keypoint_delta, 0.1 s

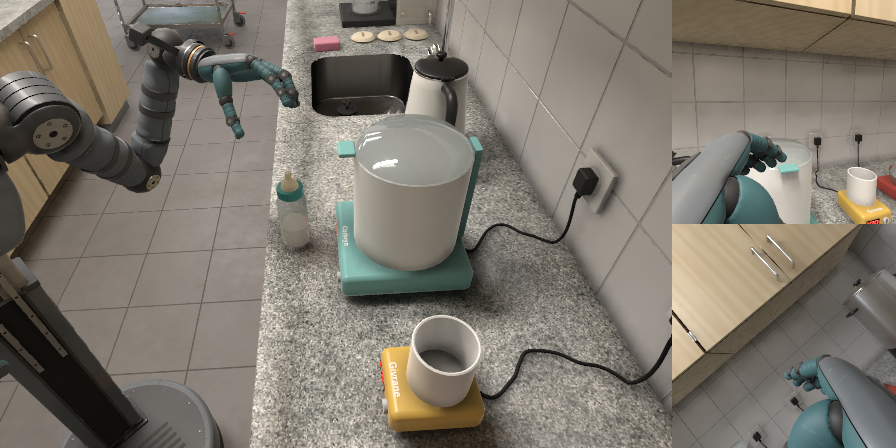R -312 292 209, 66 -2 75, 71 -30 -63, 96, tips 15 -12 123, 21 106 124, 4 106 125, -13 107 122, -28 104 102. L -128 354 629, 42 61 -67, -87 48 -11, 80, tips 15 -2 125, 21 -95 126, 4 -97 125, -12 -99 122, -28 -98 106. Camera 647, -2 69 73, 100 3 0

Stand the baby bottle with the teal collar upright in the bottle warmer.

R500500500500500500500500500 L503500489494536546503522515t500506498i500498499m500499500r500500500l500499500
